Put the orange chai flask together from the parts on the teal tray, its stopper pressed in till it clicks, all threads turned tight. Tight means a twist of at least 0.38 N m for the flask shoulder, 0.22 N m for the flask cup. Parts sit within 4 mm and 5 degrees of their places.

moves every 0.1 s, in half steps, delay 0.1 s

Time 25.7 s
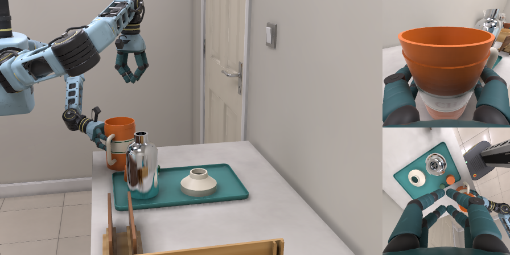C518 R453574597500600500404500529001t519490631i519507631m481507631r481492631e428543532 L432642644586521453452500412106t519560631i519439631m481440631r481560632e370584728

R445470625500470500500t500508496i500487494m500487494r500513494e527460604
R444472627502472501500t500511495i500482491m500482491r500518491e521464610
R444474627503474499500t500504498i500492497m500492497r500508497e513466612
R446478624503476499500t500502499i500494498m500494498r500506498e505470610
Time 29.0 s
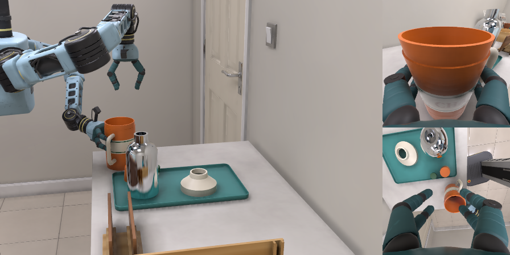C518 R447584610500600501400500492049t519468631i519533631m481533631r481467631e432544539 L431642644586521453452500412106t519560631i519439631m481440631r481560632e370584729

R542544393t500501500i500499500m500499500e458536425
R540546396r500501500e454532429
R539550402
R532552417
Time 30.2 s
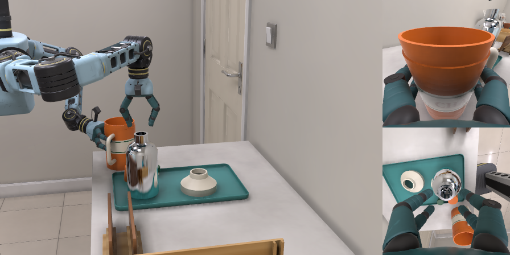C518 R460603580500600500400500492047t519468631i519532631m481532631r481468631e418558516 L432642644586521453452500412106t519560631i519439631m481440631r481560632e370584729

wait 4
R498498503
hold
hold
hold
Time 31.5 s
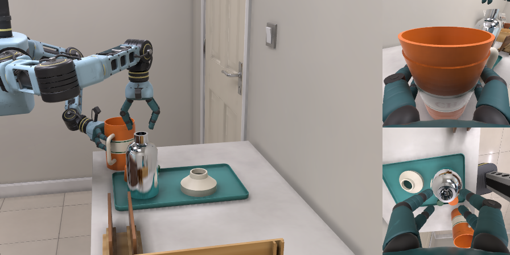C518 R460607580500600500400500492047t519468631i519532631m481532631r481468631e418558516 L432642644586521453452500412106t519560631i519439631m481440631r481560632e370584729

R497546501
R497538501t500505500i500495500m500495500r500505500
R497524501t500505500i500495500m500495500r500505500
Rt500505500i500495500m500495500r500505500
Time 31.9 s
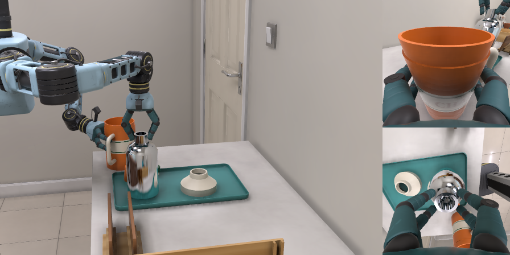C518 R460615580500600500400500492037t519474631i519527631m481527631r481473631e418560516 L432642644586521453452500412106t519560631i519439631m481440631r481560632e370584729

Rt500505500i500495500m500495500r500505500
Rt500505500i500495500m500495500r500505500
Rt500505500i500495500m500495500r500505500
R497496501t500499500i500499500m500495500r500505500
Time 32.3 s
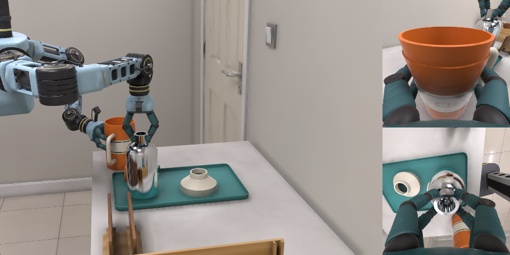C518 R460616580500600500400500492027t519479631i519522631m481522631r481478631e418561516 L432642644586521453452500412106t519560631i519439631m481440631r481560632e370584729

R497486501t500502499i500498499m500498499r500502499
R497470501t500512496i500483494m500484494r500516494
R499446502500498500500t500520492i500471487m500472487r500528487
R499424502500496500500t500522490i500468484m500469484r500531484
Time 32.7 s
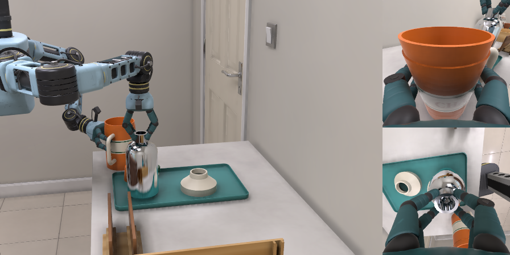C518 R460614580500600500400500492024t519480631i519521631m481520631r481481631e418560516 L432642644586521453452500412106t519560631i519439631m481440631r481560632e370584729

R496400507500492500500t499523489i500465481m500466481r500533481e511474513
R492378514500490500500t499524488i500462478m500463478r500536479e515466518
R486370529500488500500t499525487i500461476m500462476r500537477e524456530
R479372543499484502500e530448541
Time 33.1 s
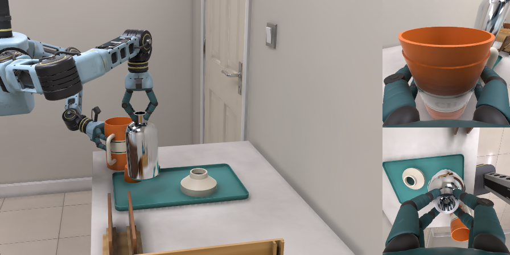C518 R460599581501600500401501488020t519483630i519519631m481518630r481483630e419557517 L432642644586521453452500412106t519560631i519439631m481440631r481560632e370584729

R471384566499482502500e539448555
R463396583500480500500e540446565
R455416601500480500500e542448575
R451434611500480500500e539448583
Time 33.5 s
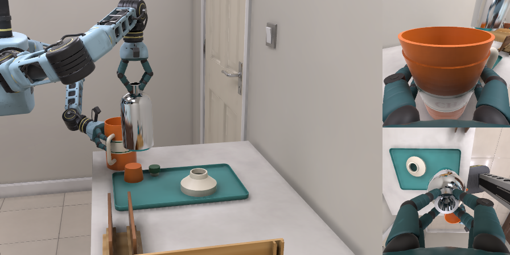C518 R455577593500600500403500477020t520483629i519519631m481518630r481483630e425548525 L432642644586521453452500412106t519560631i519439631m481440631r481560632e370584728

R448452620500480500500e539454592
R446464624500480500500e535458599
R445468625502480501500e527460604
R445470625502480501500e521462607 Lt500471503i500550500m500551499
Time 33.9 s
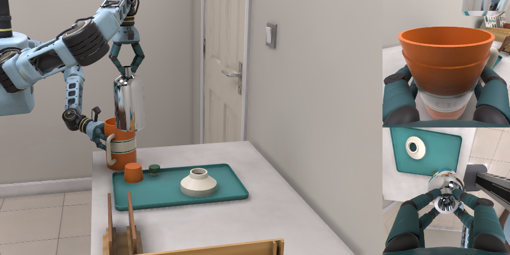C518 R446568613500600499406500465020t520483629i519519631m481518630r481483630e431539540 L432642644586521453452500412106t519561631i519439631m481440631r481560632e370584728

R445472625502482501500e511464611
R447476622503484499500e505468610
R454496605503486499500e501482593
R464518581503490499500e502496571
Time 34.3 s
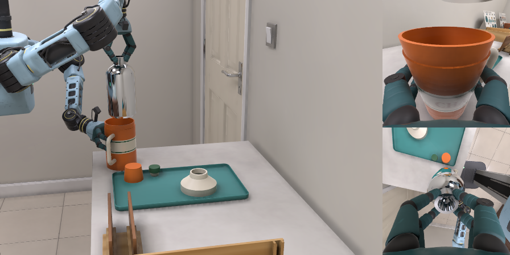C518 R437564634500600499410500455020t520483629i519519631m481518630r481483630e434533560 L432642644586521453452500412106t519561631i519439631m481440632r481560631e370584728

R479534548503492499500t499524488e506510538
R490538522e508514514
R497526505e506512501
R498514499e504508498
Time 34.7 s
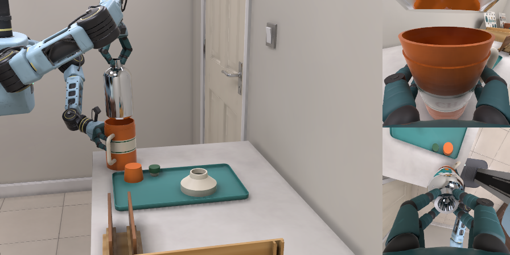C518 R433569643500600500413500451020t520483629i519519631m481518630r481483630e434533569 L432642644586521453452500412106t519561631i519439631m481440632r481560631e370584728

Re501504498
R498498499500500500500
hold
hold
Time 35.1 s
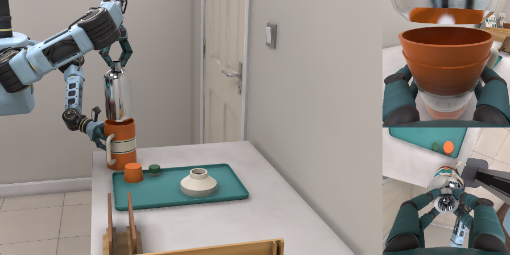C518 R434571643500600500413500451020t520483629i519519631m481518630r481483630e435534568 L432642644586521453452500412106t519561631i519439631m481440632r481560631e370584728

R498510499
R498524499
R498536499
R498542499i501461475m501462476r501536477
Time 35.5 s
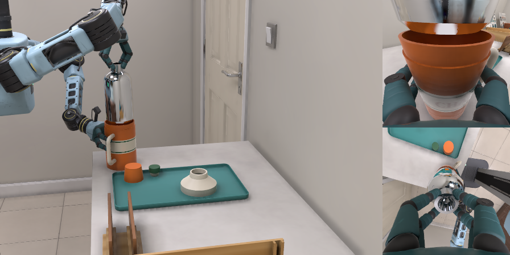C518 R434573643500600500413500451020t520483629i519519631m481518630r481483630e435534568 L432642644586521453452500412106t519561631i519439631m481440632r481560631e370584728

R497554498
R497568498t498524489i501461476m501462476r501537477e511526493
R497584498e511530493
R498594499e512534495
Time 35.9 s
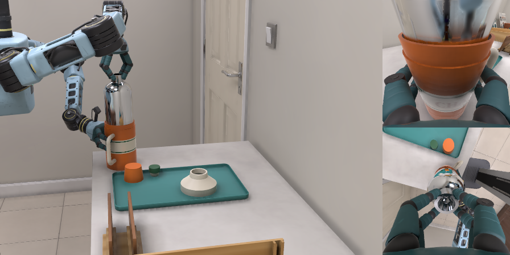C518 R433584643500600500413500451020t519483630i519519630m481518630r481483630e437539567 L432642644586521453452500412106t519561631i519439631m481440632r481560631e370584728

R498600499i501461476m501462476r501536477e514542496
R498598499i501461475m501462476r501536477e513540498
R497588498i501461475m501462476r501537477e510536499
R497574498i501461475m501462476r501537477e507530500
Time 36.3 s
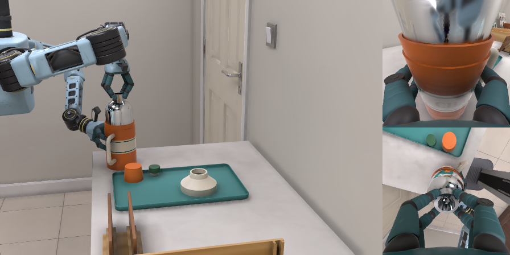C518 R434599643500600500413500451020t519483630i519519630m481518630r481483630e439545567 L432642644586521453452500412106t519561631i519439631m481440632r481560631e370584728

R497554498i501461476m501462476r501537477
R498538499i501461476m501462476r501537477
R499528497i501461475m501462476r501537477
R498522499i501461475m501462476r501537477
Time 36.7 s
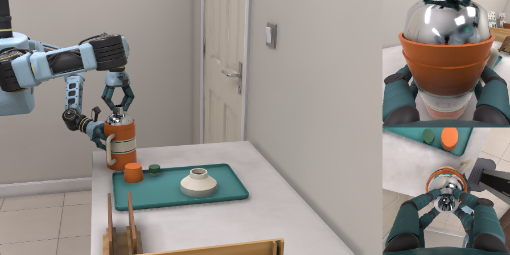C518 R434611643500600500413500451020t519483630i519519630m481518630r481483630e440550567 L432642644586521453452500412106t519561631i519439631m481440632r481560631e370584729

R498514499i501461475m501462476r501537477
Ri501461475m501462476r501537477
Ri501461475m501462476r501537477
Ri501461476m501462476r501537477
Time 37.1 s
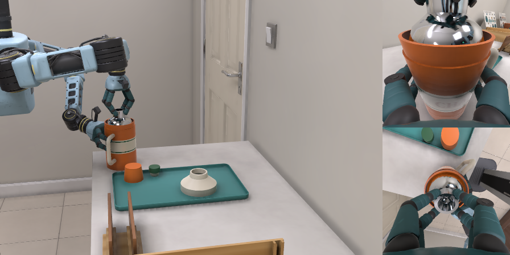C518 R434614643500600500413500451021t519482630i519519630m481518630r481482630e440551567 L432642644586521453452500412106t519561631i519439631m481440632r481560631e370584729

Ri501461476m501462476r501537477
R498500499t499519492i501469484m501470484r501529485
Rt500507498i500489496m500489496r500511496
Rt500499500i500501500m500501500r500499500
Rt500497500i500503500m500503500r500497500
R498496499t500496500i500504500m500505500r500496500
R498482499t499487500i500513500m500513500r500487500
R499464497t499490500i500509500m500509500r500490500
R504440493500502500500t499486500i500512500m500513500r500485500
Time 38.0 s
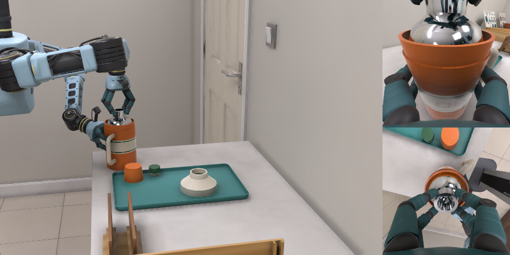C518 R434613643500600500413500451033t519475630i519525631m481525631r481476631e440551567 L432642644586521453452500412106t519561631i519439631m481440632r481560631e370584729

R515428486500504500500t500492500m500508500r500491500
R543446467500506500500e494480466
R569478445500510500500r500498500e495496449
R590508430500512500500e495510437
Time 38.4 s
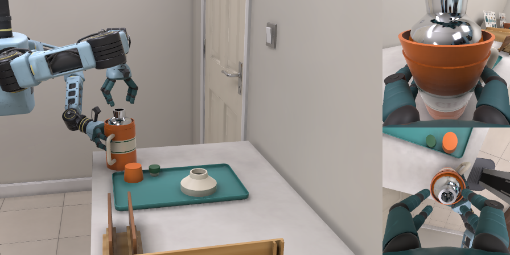C518 R436603641500600500412500453057t519463630i519536631m481536631r481463631e439547564 L431642644586521453452500412106t519561631i519439631m481440632r481560631e370584728

R596524424500514500500e496522440
R597530422498514499500e494522443
R596532424498516499500e493522452
R596534424498516499500e494522459
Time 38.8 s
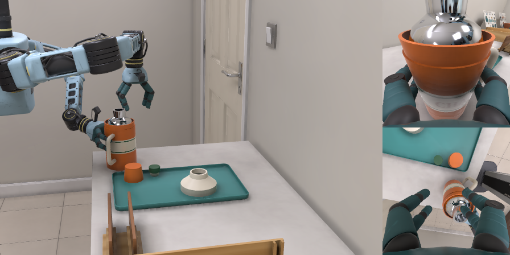C518 R453605629500600501408500460058t519463630i519537631m481536631r481463631e439550553 L432642644586521453452500412106t519561631i519439631m481440632r481560631e370584729

R597534425498518499500e494522466
R597534425499518497500e494518471
R597534425499518497500
R596534424499518497500
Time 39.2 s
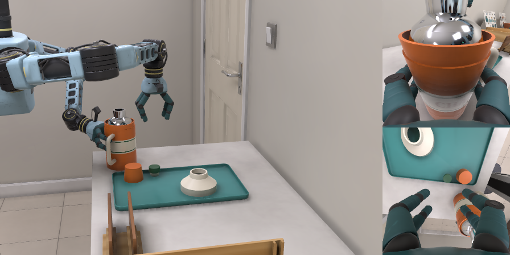C518 R470611616499600500405499469058t519463630i519537631m481536631r481463631e437553546 L432642644586521453452500412106t519561631i519439631m481440632r481560631e370584728

R596536424499518497500
R595542426499518497500
R593548429499516497500
R585558434499514497500
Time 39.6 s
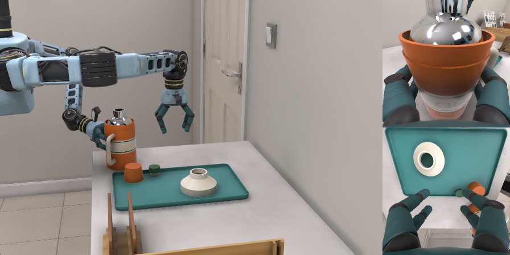C518 R485617604499600500402500478058t519463630i519537631m481536631r481463631e437557544 L432642644586521453452500412106t519561631i519439631m481440632r481560631e370584728

R577568441499512497500
R561572452499512497500e513530533
R543572467
R526562480499506497500
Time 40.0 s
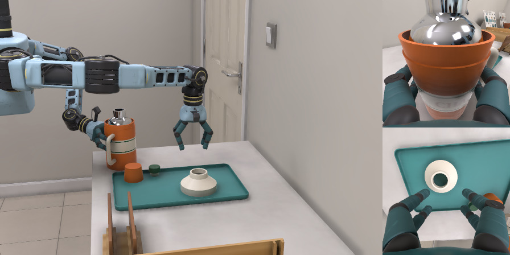C518 R501629592499600501401499487058t519463630i519537631m481536631r481463631e439563548 L432642644586521453452500412106t519561631i519439631m481440632r481560631e370584728

R512550491499504497500
R504532498
R499518502
hold
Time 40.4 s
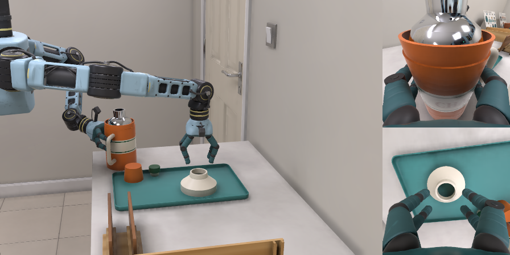C518 R504638590500600500400500490058t519463630i519537631m481536631r481463631e440567552 L432642644586521453452500412106t519561631i519439631m481440632r481560631e370584728

hold
hold
hold
R498514499
R498530499
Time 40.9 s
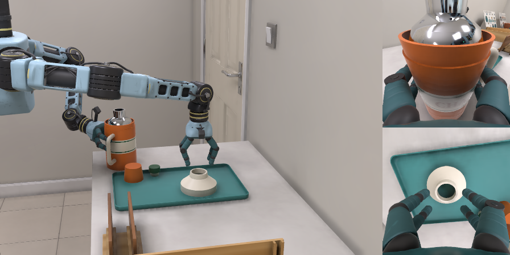C518 R504639590500600500400500491058t519463630i519537631m481536631r481463631e440567552 L432642644586521453452500412106t519561631i519439631m481440632r481560631e370584728

R498544499
R497546501t500505500i500495500m500495500r500505500 Lt499470503i501549500m501550499r501452500
R497542501
R496534500t500505500i500495500m500495500r500505500
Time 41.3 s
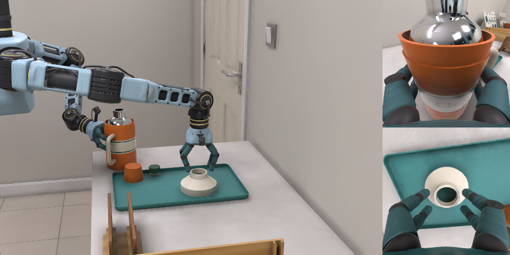C518 R505646590500600500400500491056t519463630i519536631m481536631r481464631e440571553 L432642644586521453452500412106t519561631i519439631m481440632r481560631e370584728

R497522498t500505500i500495500m500495500r500505500
Ri500495500m500495500r500505500
Rt500504500i500495500m500495500r500505500
Rt500500501i500499500m500499500r500501500
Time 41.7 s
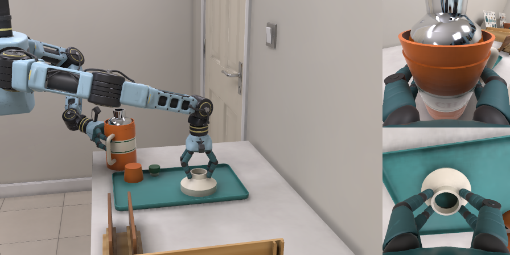C518 R504650590500600500400500491045t519470631i519531631m481530631r481469631e439573554 L432642644586521453452500412106t518561631i519439631m481440632r481560631e370584728

Rt500509499i500486497m500486497r500514497
R499496502t500518495i500473491m500472491r500528491
R499486502t500524491i500465485m500464485r500536485
R499470502t499522492i500466486
R498446499500498500500t499521493i500466486r500534486
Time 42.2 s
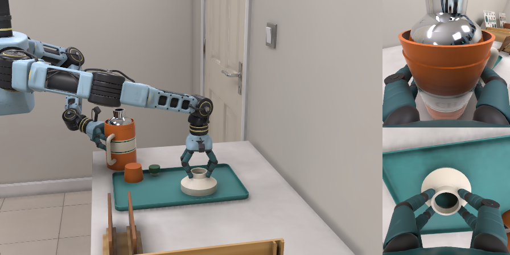C518 R504650590500600500400500491039t519473630i519528630m481528631r481472631e440573554 L432642644586521453452500412106t518561631i519439631m481440632r481560631e370584728

R497424498500492500500e503460488
R496400500500486500500
R495380501500478500500
R487368506500472500500
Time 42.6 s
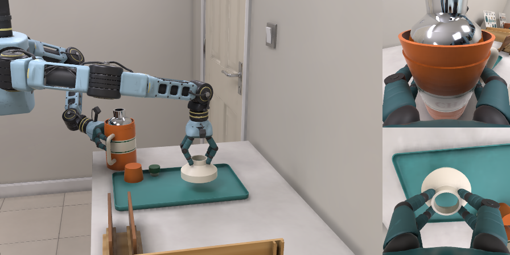C518 R505639590501600500401501487038t519473630i519528631m481528631r481473631e439567551 L432642644586521453452500412106t518561631i519439631m481440632r481560631e370584728

R479366513499468502500
R463372524499466502500
R450380538499462502500e490452489
R430394552499460502500e492454493
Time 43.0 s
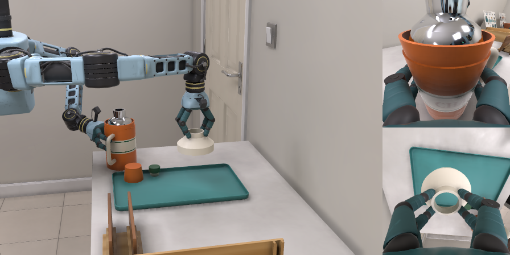C518 R501614592501600500406501467038t519473630i519528631m481528631r481473631e438558547 L432642644586521453452500412106t518561631i519439631m481440632r481560631e370584728

R417410563499458502500e491460495
R405432572499456502500e491470495
R397448577501454503500e496478502
R392462581501454503500e499482509
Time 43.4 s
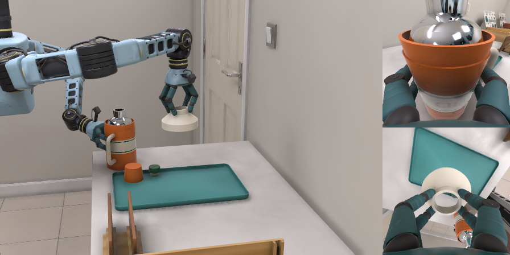C518 R489600601501600500415501447038t519473630i519528631m481528631r481473631e436551545 L432642644586521453452500412106t518561631i519439631m481440632r481560631e370584729

R390470581501454503500e503484518
R389474583501454503500e505486526
R389474583499454502500e507484536
R389474583499456502500e507482543
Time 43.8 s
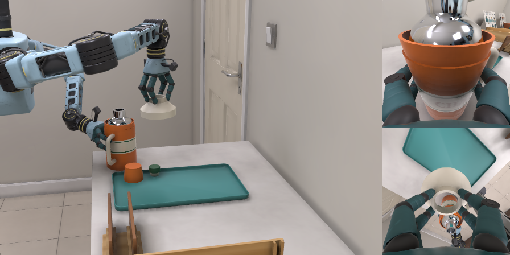C518 R468594617501600500435501424038t519473630i519528631m481528631r481473631e436548547 L432642644586521453452500412106t518561631i519439631m481440632r481560631e370584728

R389476583501456503500e507480551
R389476583501458503500
R389476583501460503500
R391488580501464503500
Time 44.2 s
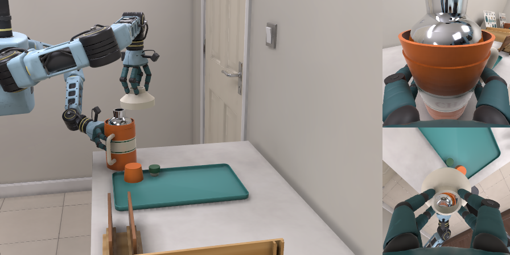C518 R450590631501600500456500410038t519473630i519528631m481528631r481473631e437544554 L432642644586521453452500412106t518561631i519439631m481440632r481560631e370584728

R399504573502468501500e503490567
R427538553502474501500e504504549
R459562530502478501500
R485568510501486503500
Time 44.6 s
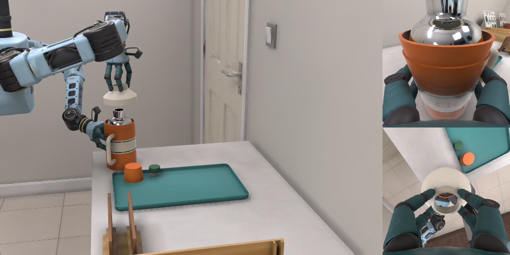C518 R434592642501600500474500404038t519473630i519528631m481528631r481473631e438542565 L431642644586521453452500412106t518561631i519439631m481440632r481560631e370584728

R495556501501490503500
R497534498
hold
hold
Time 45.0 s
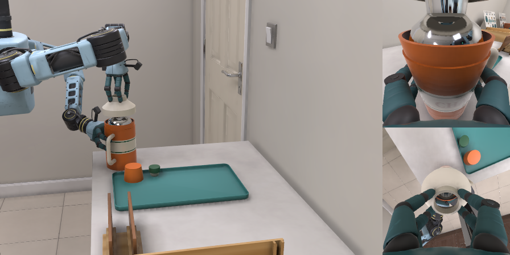C518 R434601643500600500479500402038t519473630i519528631m481528631r481473631e439547567 L432642644586521453452500412106t518561631i519439631m481440632r481560631e370584728

hold
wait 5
R498510499501488498500
R498522499501476498500
R498532499500472500500
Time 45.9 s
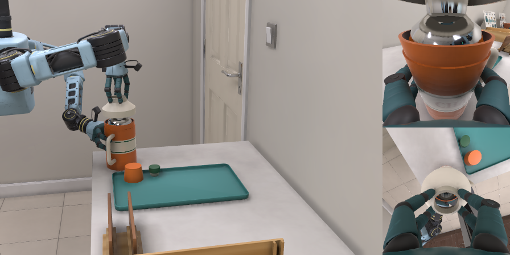C518 R433602643500600500483500402038t519473630i519528631m481528631r481473631e439547567 L432642644586521453452500412106t518561631i519439631m481440632r481560631e370584728

R498534499500478500500
R498532499
R498528499
R498526499500498500500
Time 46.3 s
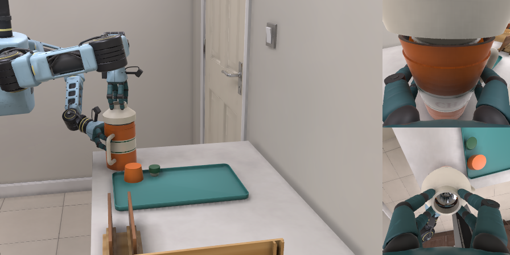C518 R434608643500600500495500400038t519473630i519528631m481528631r481473631e440550567 L432642644586521453452500412106t518561631i519439631m481440632r481560631e370584728

R498522499
R498516499
hold
hold
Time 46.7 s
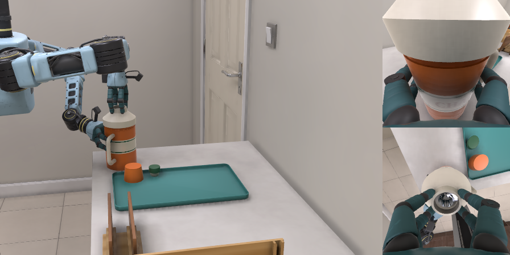C518 R433611643500600500495500400038t519473630i519528630m481528631r481473631e440552567 L431642644586521453452500412106t518561631i519439631m481440632r481560631e370584728

R498506499500528500500e499494502
R498506499500560500500
R498506499501594498500
R498506499501616498500e498492499
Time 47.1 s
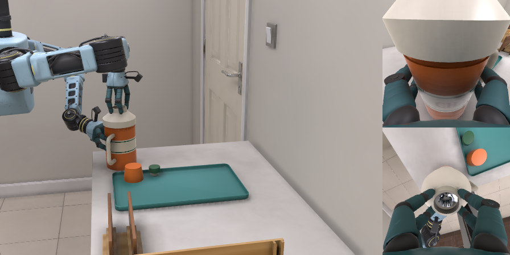C518 R433611643500600500475500403038t519473630i519528630m481528631r481473631e440551567 L431642644586521453452500412106t518561631i519439631m481440632r481560631e370584728

R498506499500628500500
R498506499500632500500e497486501
R498506499500634500500
R498506499500634500500
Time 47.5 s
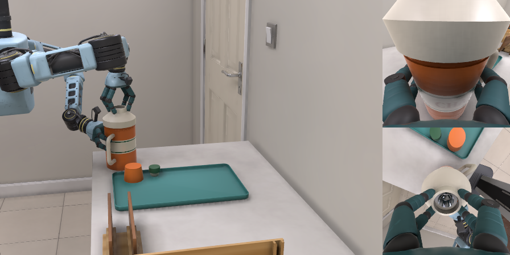C518 R434611643500600500416500446038t519473630i519528630m481528631r481473631e440550567 L431642644586521453452500412106t518561631i519439631m481440632r481560631e370584728

R498506499500634500500e498490503
R498506499500634500500
R498506499500634500500e497488505
R498506499500634500500
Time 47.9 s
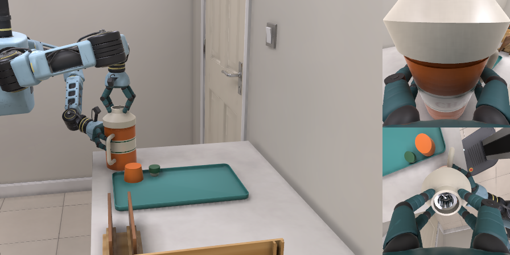C518 R434611643500600500402500522038t519473630i519528630m481528631r481473631e439547567 L431642644586521453452500412106t518561631i519439631m481440632r481560631e370584728

R498506499500634500500e495484504
R498506499500634500500
R498506499500632500500
R497506501500632500500e496486507
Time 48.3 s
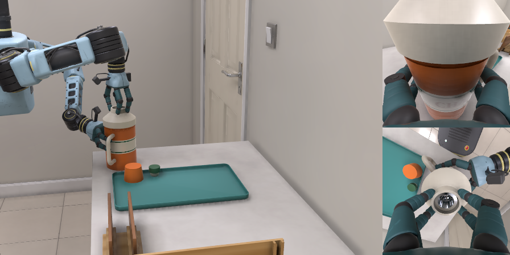C518 R433611643500600501447500585038t519473630i519528630m481528631r481473631e439545567 L431642644586521453452500412106t518561631i519439631m481440632r481560631e370584728

R500506500499634502500
R500506500499634502500e495484509
R500506500502634501500
R498506499500634500500e493480505
